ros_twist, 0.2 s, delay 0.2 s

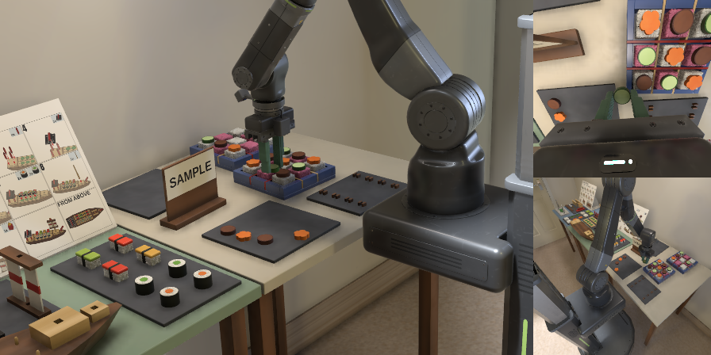R 479 32 85, 0 1 -100, 0 -100 -1, 30. Base. Camera -762 1358 800, 64 -67 -38, -74 -67 -6

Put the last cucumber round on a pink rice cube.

twist: {linear: {x: 0.240, y: -0.168, z: 0.005}, angular: {x: 0.00, y: 0.00, z: 0.00}}
gripper: {position: 0.028}
cmd_vel: {linear: {x: 0.000, y: 0.000}, angular: {z: 0.00}}
